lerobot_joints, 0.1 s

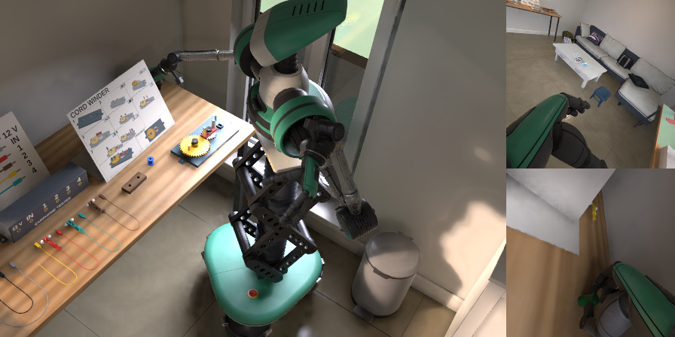R joints -16 48 21 66 78 -36 -63, 346 -662 16, 6 -30 -95, 99 16 1, 5, tips 18 32 107, 18 60 109, 7 43 67, -10 40 59, -21 40 54. L joints -27 54 102 144 66 -115 107, 221 502 569, 85 -1 -53, 8 -98 15, 96, tips 15 12 123, 21 -106 124, 4 -106 125, -13 -107 122, -28 -104 102. Torso joints 341. Base. Camera 621 1323 1613, -26 -65 -72, -95 30 8
{"right_j1.pos": -15.9, "right_j2.pos": 48.3, "right_j3.pos": 20.9, "right_j4.pos": 65.6, "right_j5.pos": 77.7, "right_j6.pos": -36.0, "right_j7.pos": -63.1, "right_grip.pos": 5, "right_thumb_x.pos": 17.7, "right_thumb_y.pos": 31.9, "right_thumb_z.pos": 106.7, "right_index_x.pos": 18.2, "right_index_y.pos": 59.6, "right_index_z.pos": 108.5, "right_middle_x.pos": 6.6, "right_middle_y.pos": 43.4, "right_middle_z.pos": 66.6, "right_ring_x.pos": -9.6, "right_ring_y.pos": 40.0, "right_ring_z.pos": 59.2, "right_little_x.pos": -21.2, "right_little_y.pos": 40.0, "right_little_z.pos": 53.7, "left_j1.pos": -27.0, "left_j2.pos": 53.7, "left_j3.pos": 102.4, "left_j4.pos": 143.9, "left_j5.pos": 66.2, "left_j6.pos": -114.7, "left_j7.pos": 107.5, "left_grip.pos": 100, "left_thumb_x.pos": 15.1, "left_thumb_y.pos": 12.0, "left_thumb_z.pos": 123.1, "left_index_x.pos": 21.1, "left_index_y.pos": -105.6, "left_index_z.pos": 124.2, "left_middle_x.pos": 4.0, "left_middle_y.pos": -106.2, "left_middle_z.pos": 125.3, "left_ring_x.pos": -12.6, "left_ring_y.pos": -106.9, "left_ring_z.pos": 121.5, "left_little_x.pos": -28.1, "left_little_y.pos": -104.4, "left_little_z.pos": 102.2, "t1.pos": 341.2, "forward.pos": 0.0, "left.pos": 0.0, "turn_left.pos": 0.0}

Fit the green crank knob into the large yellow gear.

{"right_j1.pos": -15.8, "right_j2.pos": 48.3, "right_j3.pos": 20.8, "right_j4.pos": 65.5, "right_j5.pos": 77.7, "right_j6.pos": -36.0, "right_j7.pos": -63.2, "right_grip.pos": 0, "right_thumb_x.pos": 17.8, "right_thumb_y.pos": 34.9, "right_thumb_z.pos": 104.9, "right_index_x.pos": 19.2, "right_index_y.pos": 53.8, "right_index_z.pos": 106.0, "right_middle_x.pos": 6.6, "right_middle_y.pos": 43.4, "right_middle_z.pos": 64.6, "right_ring_x.pos": -9.6, "right_ring_y.pos": 41.0, "right_ring_z.pos": 57.7, "right_little_x.pos": -21.1, "right_little_y.pos": 40.8, "right_little_z.pos": 52.1, "left_j1.pos": -27.0, "left_j2.pos": 53.7, "left_j3.pos": 102.4, "left_j4.pos": 144.0, "left_j5.pos": 66.2, "left_j6.pos": -114.8, "left_j7.pos": 107.5, "left_grip.pos": 100, "left_thumb_x.pos": 15.1, "left_thumb_y.pos": 12.0, "left_thumb_z.pos": 123.1, "left_index_x.pos": 21.1, "left_index_y.pos": -105.6, "left_index_z.pos": 124.2, "left_middle_x.pos": 4.0, "left_middle_y.pos": -106.2, "left_middle_z.pos": 125.3, "left_ring_x.pos": -12.6, "left_ring_y.pos": -106.9, "left_ring_z.pos": 121.5, "left_little_x.pos": -28.1, "left_little_y.pos": -104.4, "left_little_z.pos": 102.2, "t1.pos": 341.2, "forward.pos": 0.0, "left.pos": 0.1, "turn_left.pos": 0.0}
